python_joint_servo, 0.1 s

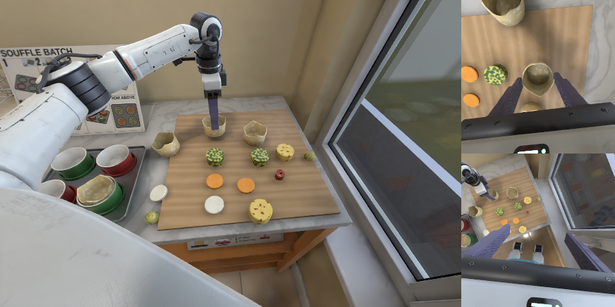R joints 155 11 -89 64 129 -115 63, 348 -51 536, 34 0 -94, 0 -100 0, 128. L joints 83 39 -72 70 -100 100 -27, 569 297 91, 0 0 -100, 83 56 0, 73. Torso joints 317. Head 25 48. Camera 142 34 464, 61 28 -74, 42 -91 0
right.servo_j([2.705, 0.190, -1.560, 1.121, 2.248, -2.014, 1.095])
right.gripper.move(0.128)
left.servo_j([1.452, 0.687, -1.263, 1.226, -1.740, 1.753, -0.463])
left.gripper.move(0.073)
torso.move(0.317)
head.move(0.437, 0.838)

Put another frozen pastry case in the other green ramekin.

left.servo_j([1.523, 0.682, -1.247, 1.211, -1.715, 1.831, -0.468])
left.gripper.move(0.072)
head.move(0.435, 0.839)
